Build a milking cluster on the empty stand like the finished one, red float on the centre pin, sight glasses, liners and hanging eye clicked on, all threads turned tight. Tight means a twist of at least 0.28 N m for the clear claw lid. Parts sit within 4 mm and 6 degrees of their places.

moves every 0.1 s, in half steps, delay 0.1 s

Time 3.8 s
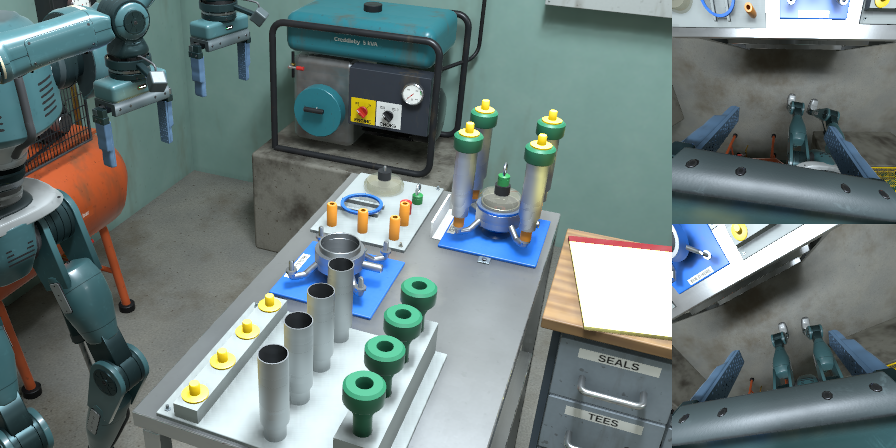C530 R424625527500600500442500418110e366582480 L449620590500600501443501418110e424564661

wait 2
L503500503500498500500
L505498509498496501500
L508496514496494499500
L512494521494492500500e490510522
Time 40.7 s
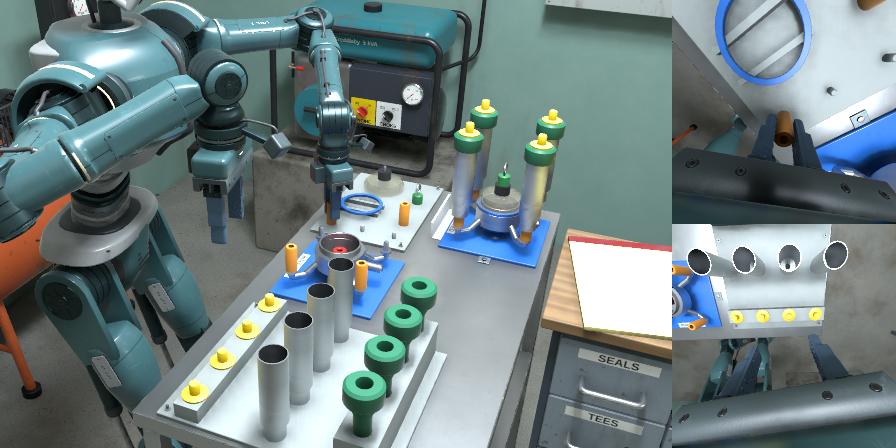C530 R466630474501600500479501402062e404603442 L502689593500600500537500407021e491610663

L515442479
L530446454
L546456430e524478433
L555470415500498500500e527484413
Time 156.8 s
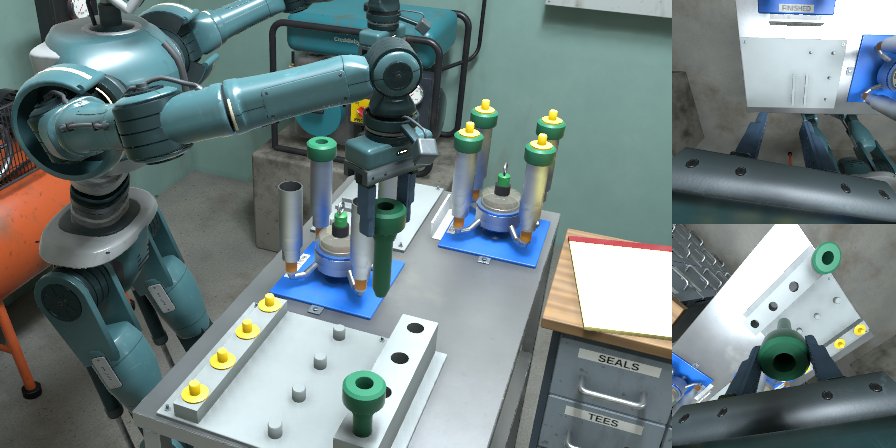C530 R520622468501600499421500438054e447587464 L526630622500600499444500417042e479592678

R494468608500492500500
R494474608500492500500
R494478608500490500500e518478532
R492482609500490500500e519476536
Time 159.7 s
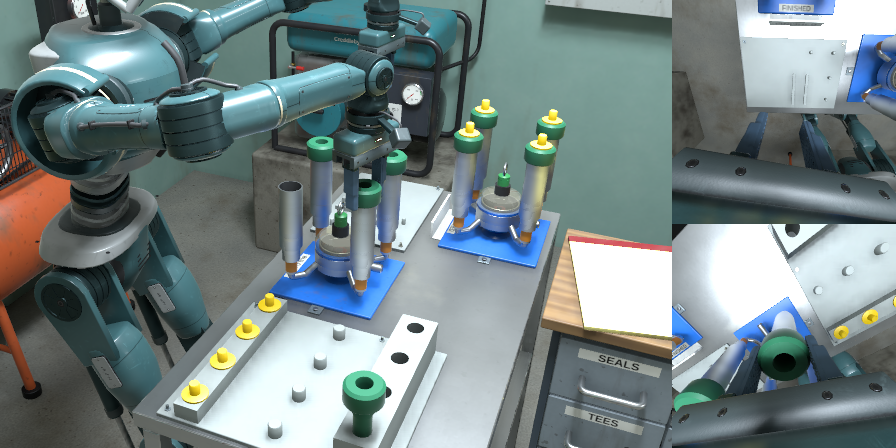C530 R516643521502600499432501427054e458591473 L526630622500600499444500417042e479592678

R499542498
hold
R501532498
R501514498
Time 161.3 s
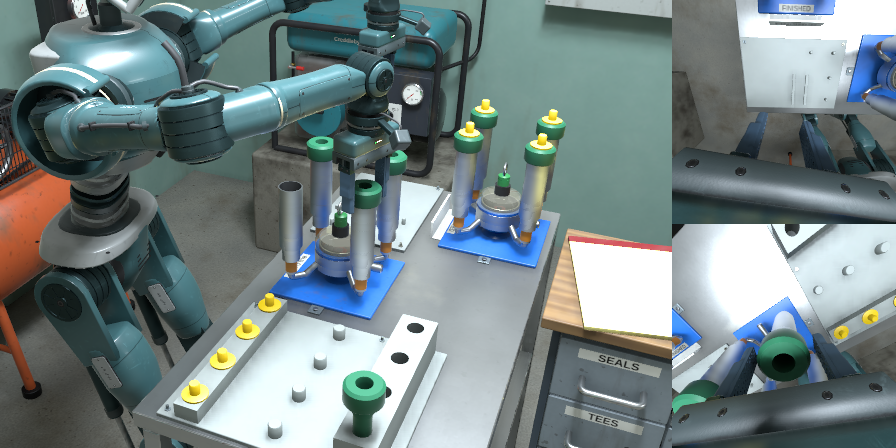C530 R516644521501600500432501427072e458592473 L526630622500600499444500417042e479592678

R499454496
R499438488e491468505
R499436467
R499452438
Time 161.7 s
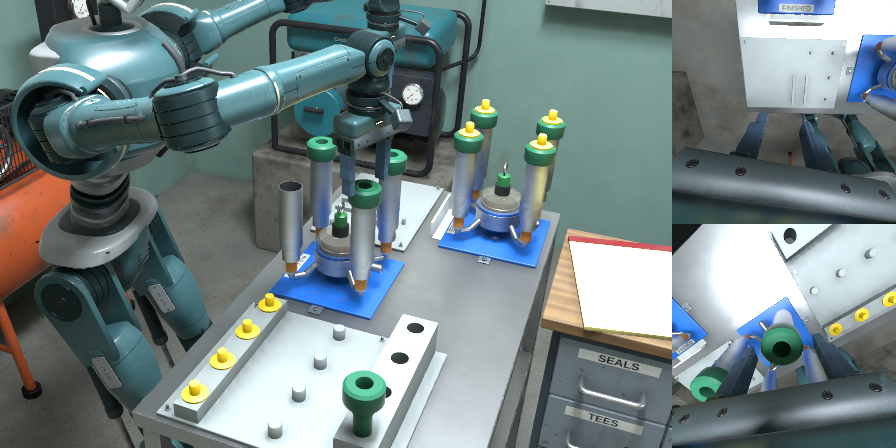C530 R516633519502600500432501427072e457588473 L526631622500600499444500417042e479592678

R499476411
R499498396
R497514390
R497522388
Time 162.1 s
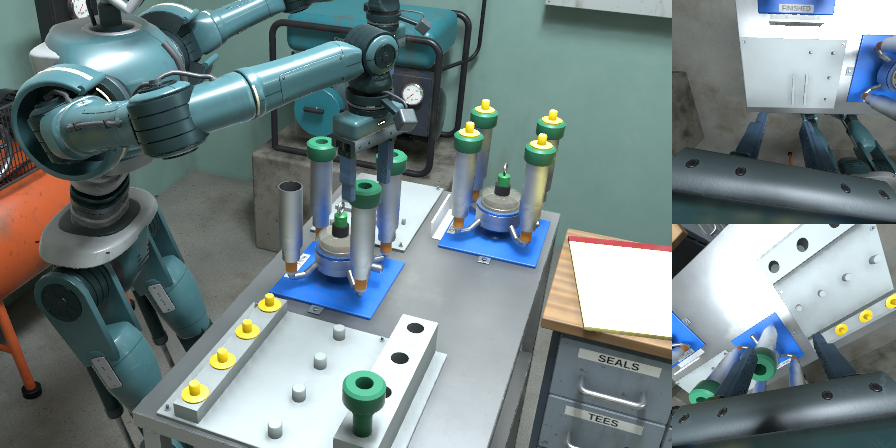C530 R516629500501600500432501427072e451587467 L526630622500600499444500417042e479593678

R497526390
R498532392e470518469
R498536392500502500500e471516473
R498536392
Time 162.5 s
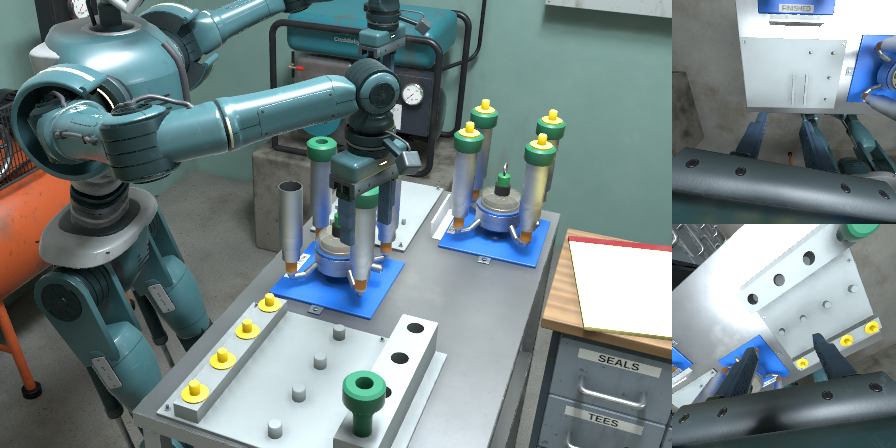C530 R515635478501600500432501427072e444592459 L526630622500600499444500417042e479593678

R497538395
R499540396498500501500
R498544394
R497544397
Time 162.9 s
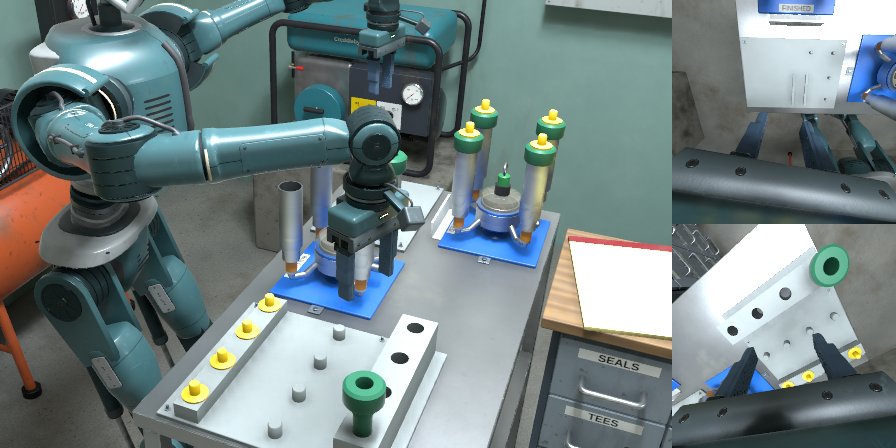C530 R514643456501600500431501427072e439596455 L526630622500600499444500417042e479593678

R498546399
R499546402
R499542419
R500532442
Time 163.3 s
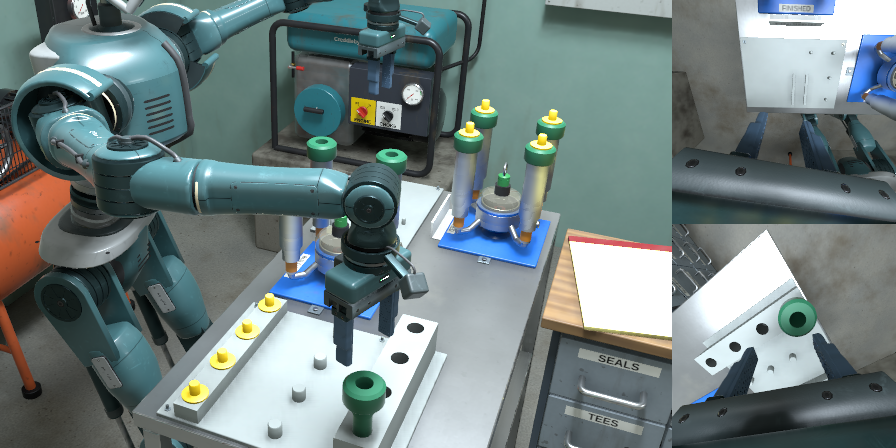C530 R514653435501600500431500428072e440601454 L526630622500600499444500417042e479593678

R499518469
R500508487
hold
hold
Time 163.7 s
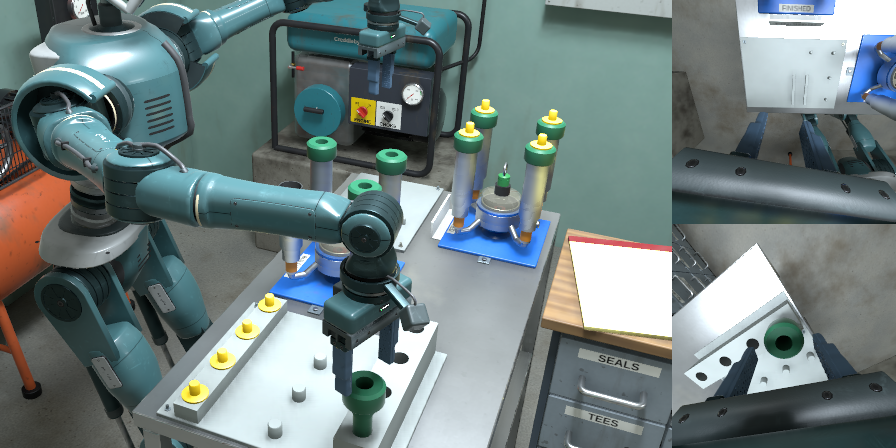C530 R513656429501600500431500427072e443604455 L526630622500600499444500417042e479593678

hold
R500510500500502500500
R500524500
R500538500
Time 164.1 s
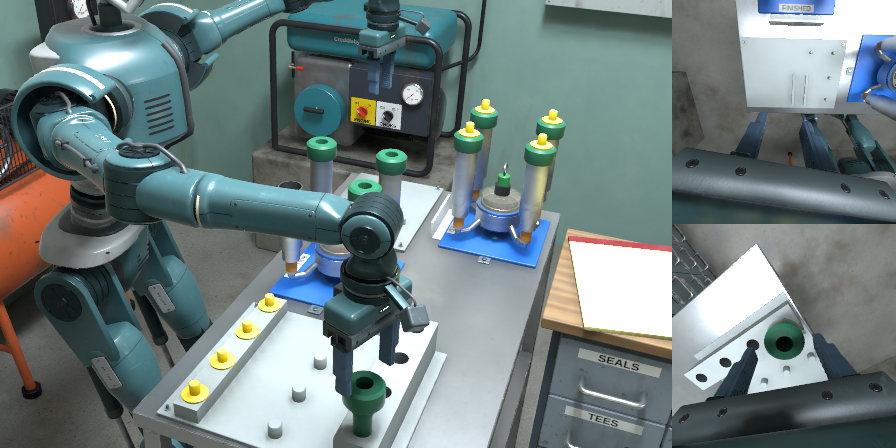C530 R514657429501600500431500428072e443604455 L526630622500600499444500417042e479593678

R500544500
R501540502
R499532502
R500516500
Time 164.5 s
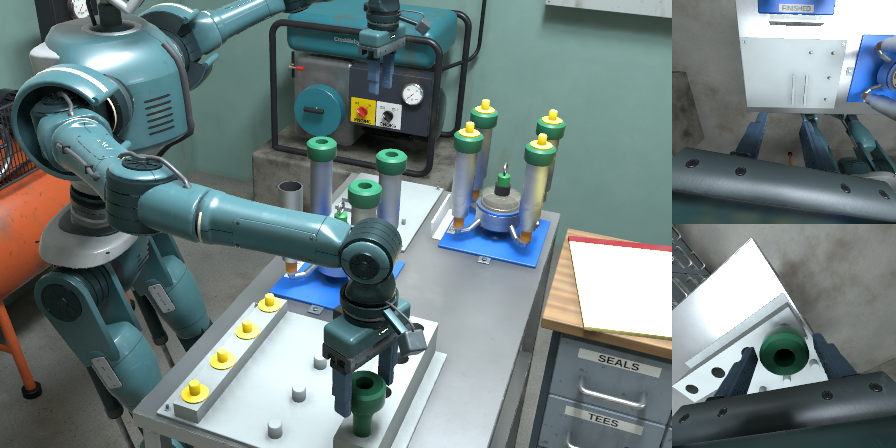C530 R514665429501600500431500428072e443608455 L526630622500600499444500417042e479593678

R500506500
hold
hold
R500500500500500500460
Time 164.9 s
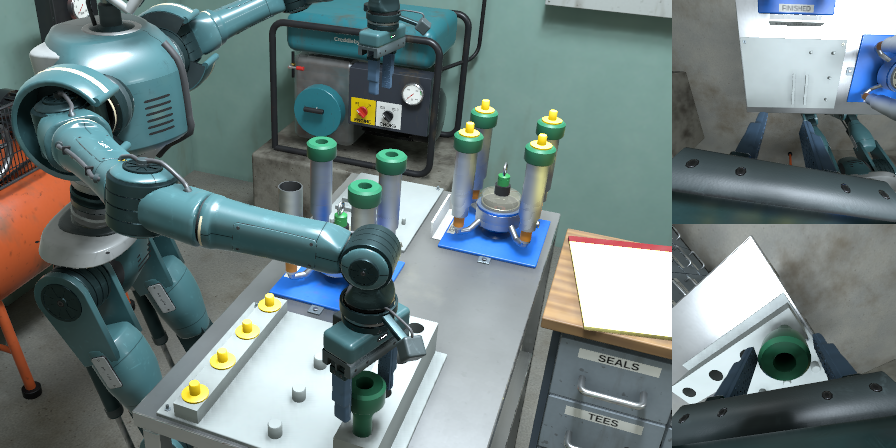C530 R514667429501600500431500428072e443609455 L526630622500600499444500417042e479593678

R500500500500500500460
R500500500500500500460
R500500500500500500460
R500500500500500500490
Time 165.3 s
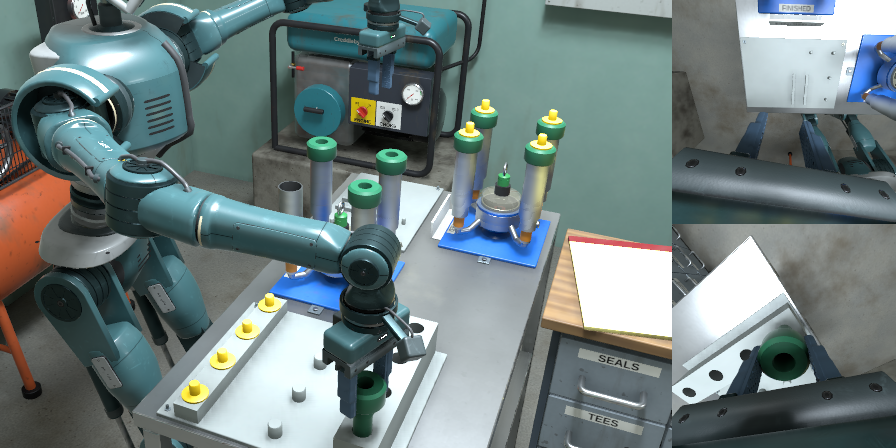C530 R514667429501600500431500428052e443609455 L526630622500600499444500417042e479593678

R500500500500500500490
R500498500500500500490
R500484500
R500464500
R500434500
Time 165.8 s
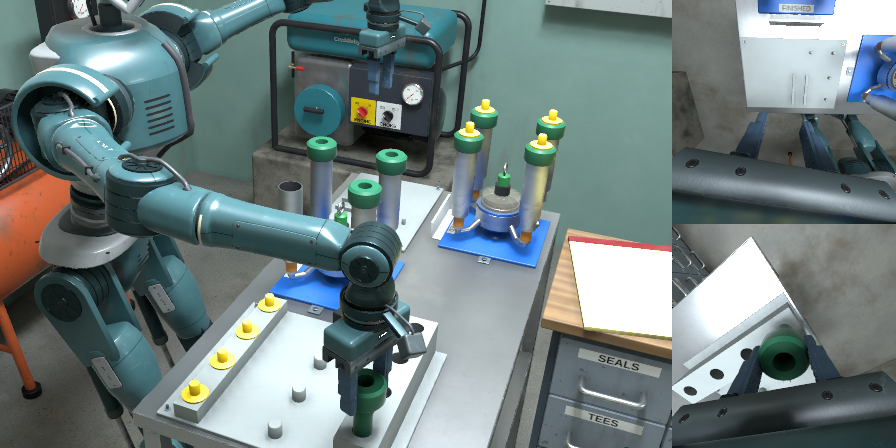C530 R514665429501600500431500428051e443608455 L526631622500600499444500417042e479593678

R500410500
R501396502
R500398506
R493406525e495450506
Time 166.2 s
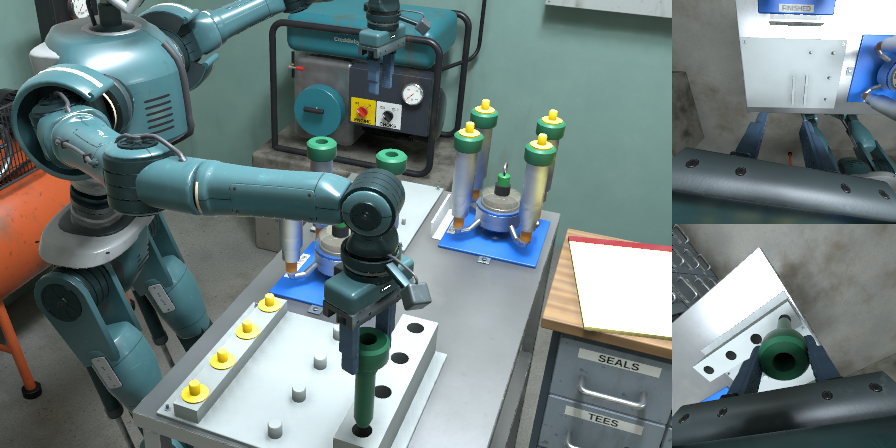C530 R513647429501600500431500428051e443601456 L526630622500600499444500417042e479593678

R487418550
R479432573
R475444586
R473454595502498501500
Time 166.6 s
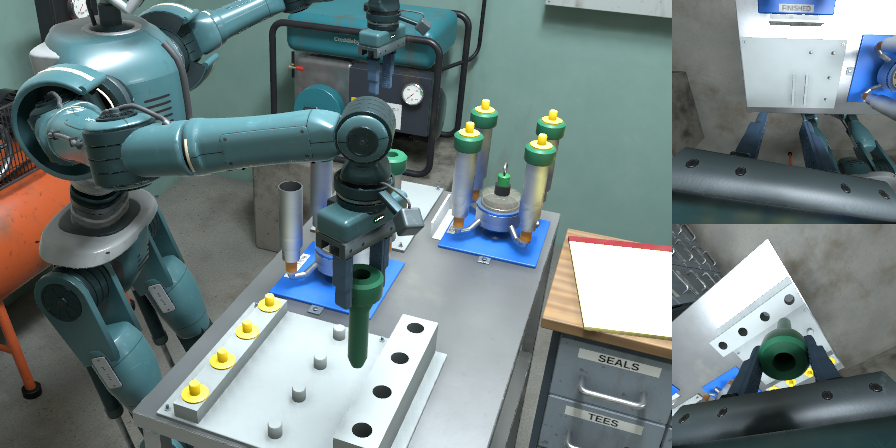C530 R510631440501600499431500428051e439593455 L526630622500600499444500417042e479593678

R473460600
R471466602
R471470602
R471472602500498500500
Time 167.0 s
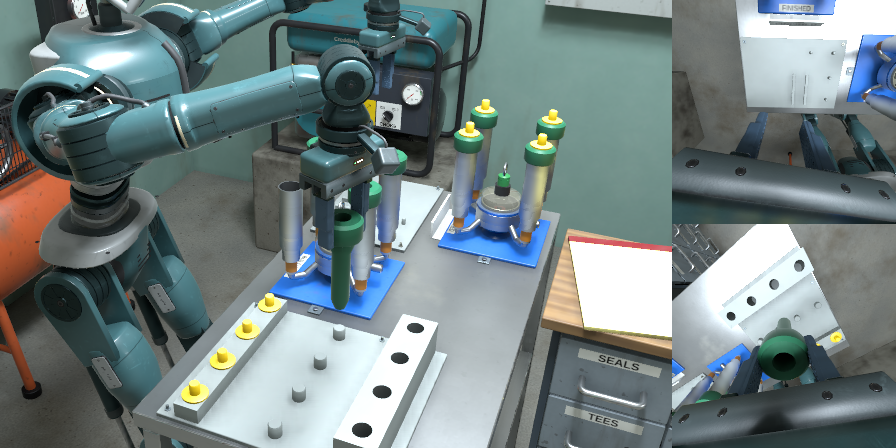C530 R505623461501600500431500427051e433590453 L526631622500600499444500417042e479593678

R472474604e495480506
R472476606
R472480606
R472482604
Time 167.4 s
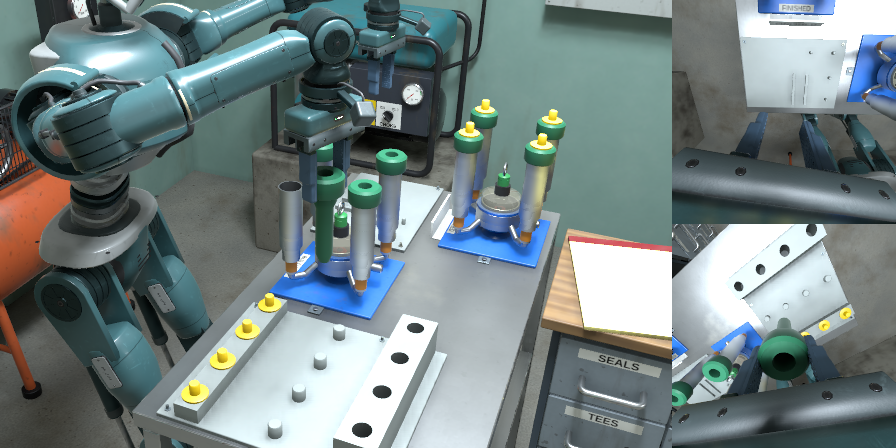C530 R499617482501600499432500427051e433586454 L526630622500600499444500417042e479592678

R472482604502498499500
R470482605e520472525
R470484606e521468529
R472486604e527470534
